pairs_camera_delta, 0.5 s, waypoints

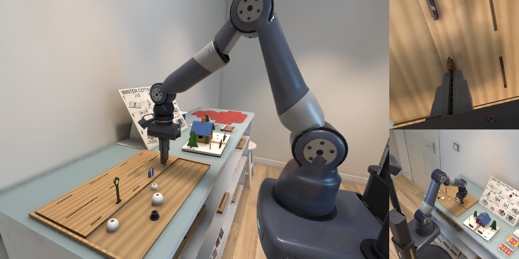R -111 93 690, -3 95 30, -92 -14 37, 2. Base. Camera 356, 3 -95 -30

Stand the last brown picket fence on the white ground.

position x=+27 y=-47 z=+5 rotation rx=+0.0 ry=-0.3 rz=-0.1 grip=-2 | base forward=+0 left=+0 turn_left=+0.0
